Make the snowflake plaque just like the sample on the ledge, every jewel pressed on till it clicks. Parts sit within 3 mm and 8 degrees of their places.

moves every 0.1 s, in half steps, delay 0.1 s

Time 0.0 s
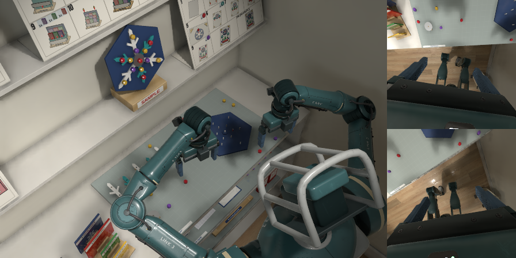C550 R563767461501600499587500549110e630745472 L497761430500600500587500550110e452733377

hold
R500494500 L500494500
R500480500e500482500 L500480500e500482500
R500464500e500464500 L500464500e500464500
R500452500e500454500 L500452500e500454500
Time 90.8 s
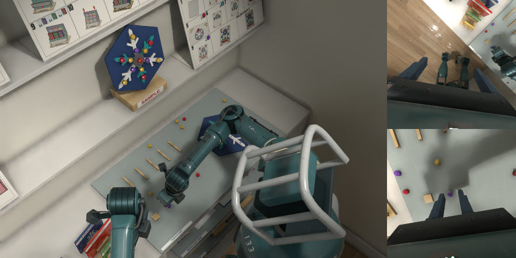C550 R471830437482597518570500571032e530768484 L457745360500600500526500596110e463718291

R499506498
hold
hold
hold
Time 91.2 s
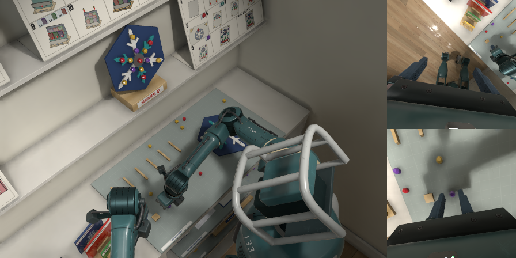C550 R471832436482597518570500572032e529769483 L457745360500600500526500596110e463718291

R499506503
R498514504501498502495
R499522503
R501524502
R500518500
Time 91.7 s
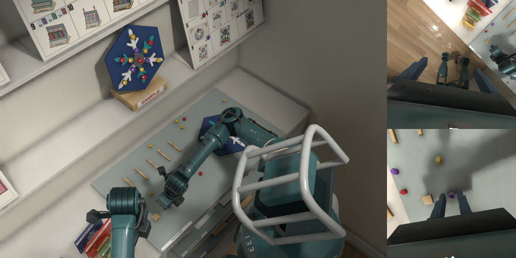C550 R471834437481596518569500572028e530770483 L457745360500600500526500596110e463718291

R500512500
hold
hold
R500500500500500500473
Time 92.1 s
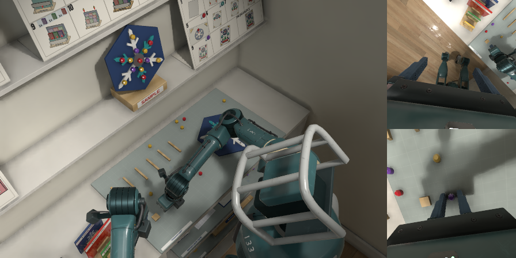C550 R471838437481596518569500572027e530771483 L457745360500600500526500596110e463718291

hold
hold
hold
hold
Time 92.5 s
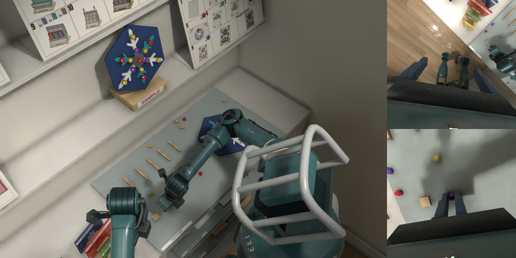C550 R471838437481596518569500572015e530771483 L457745360500600500526500596110e463718291

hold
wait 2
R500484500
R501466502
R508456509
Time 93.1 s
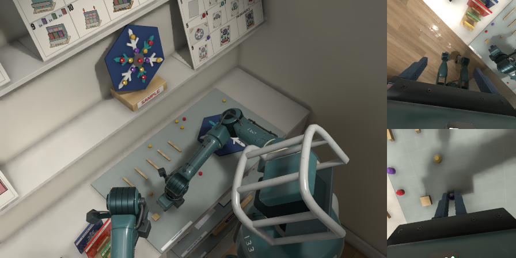C550 R471837437481596518569500572015e530771483 L457745360500600500526500596110e463718291

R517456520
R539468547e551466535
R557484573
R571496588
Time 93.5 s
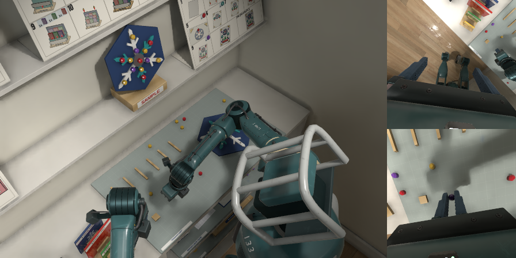C550 R476828444481596518569500572015e535766488 L457745360500600500526500596110e463718291

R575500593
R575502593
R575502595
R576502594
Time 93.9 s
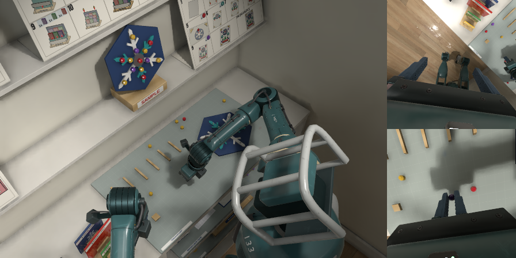C550 R492827464481596518569500572015e560758496 L457745360500600500526500596110e463718291

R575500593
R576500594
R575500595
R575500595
